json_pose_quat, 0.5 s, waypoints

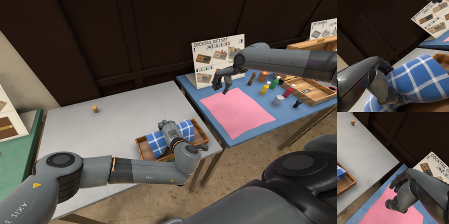R 532 -498 192, -15 1 -99, 97 18 -14, 31, tips 17 23 124, 26 70 124, 6 70 124, -15 70 121. L 471 -193 80, 50 0 -86, -86 0 -50, 54, tips 16 -6 124, 26 -76 125, 6 -77 125, -15 -77 121. Base. Camera 123 -33 646, 61 -27 -74, -41 -91 0
{"right": {"position": [0.532, -0.498, 0.192], "rotation": [0.059, -0.637, -0.767, 0.043], "gripper": 0.031, "thumb": [0.017, 0.023, 0.124], "index": [0.026, 0.070, 0.124], "middle": [0.006, 0.070, 0.124], "ring": [-0.015, 0.070, 0.121]}, "left": {"position": [0.471, -0.193, 0.080], "rotation": [0.183, -0.683, 0.683, -0.185], "gripper": 0.054, "thumb": [0.016, -0.006, 0.124], "index": [0.026, -0.076, 0.125], "middle": [0.006, -0.077, 0.125], "ring": [-0.015, -0.077, 0.121]}, "base": [0.000, 0.000, 0.000]}

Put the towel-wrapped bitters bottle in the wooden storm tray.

{"right": {"position": [0.532, -0.499, 0.193], "thumb": [0.017, 0.022, 0.123], "index": [0.026, 0.071, 0.124]}, "left": {"position": [0.444, -0.193, 0.050], "rotation": [0.128, -0.695, 0.695, -0.131], "gripper": 0.040, "thumb": [0.019, -0.045, 0.117], "index": [0.024, -0.058, 0.121], "middle": [0.006, -0.063, 0.122], "ring": [-0.015, -0.073, 0.120]}}
